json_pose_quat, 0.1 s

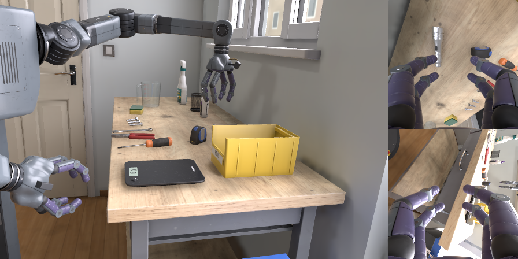R 364 44 900, -7 86 -50, -4 50 87, 50, tips 22 -38 175, 22 31 175, -22 31 175, -22 -31 175. L 433 703 1069, 0 -1 -100, -19 -98 1, 71, tips 22 46 176, 22 -45 176, -22 -45 176, -22 45 176. Camera 1008 -432 1284, -49 83 -27, 85 53 5
{"right": {"position": [0.364, 0.044, 0.900], "rotation": [0.022, 0.033, -0.865, -0.501], "gripper": 0.050, "thumb": [0.022, -0.038, 0.175], "index": [0.022, 0.031, 0.175], "middle": [-0.022, 0.031, 0.175], "ring": [-0.022, -0.031, 0.175]}, "left": {"position": [0.433, 0.703, 1.069], "rotation": [0.004, 0.995, -0.096, -0.001], "gripper": 0.071, "thumb": [0.022, 0.046, 0.176], "index": [0.022, -0.045, 0.176], "middle": [-0.022, -0.045, 0.176], "ring": [-0.022, 0.045, 0.176]}}

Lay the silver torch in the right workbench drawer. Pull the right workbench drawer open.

{"right": {"position": [0.333, 0.072, 0.875], "rotation": [-0.011, 0.002, -0.829, -0.560], "gripper": 0.037, "thumb": [0.022, -0.029, 0.174], "index": [0.022, 0.022, 0.173], "middle": [-0.022, 0.022, 0.173], "ring": [-0.022, -0.022, 0.173]}, "left": {"position": [0.436, 0.723, 1.045], "rotation": [0.000, 0.994, -0.109, 0.001], "gripper": 0.072, "thumb": [0.022, 0.045, 0.176]}}
